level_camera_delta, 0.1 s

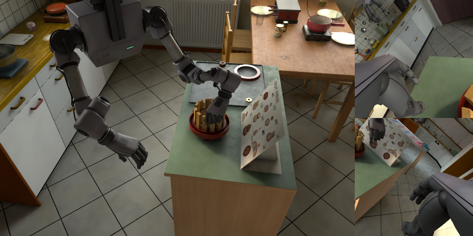R -186 809 669, 6 100 -1, 100 -6 -3, 47, tips 15 16 124, 23 77 126, 5 78 125, -13 76 122, -34 78 109. L 144 942 989, 3 100 -9, 70 5 71, 22, tips 15 -20 125, 23 -72 126, 5 -44 72, -11 -40 64, -27 -38 58. Base. Camera 1929, -2 67 74, 100 3 0

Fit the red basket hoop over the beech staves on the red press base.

R511504510500492500494t500503500i500495500m500495500r500497500l501497500 L468492453501501503501t500500499i500500500m500500502r500501501l500500501 B500500500
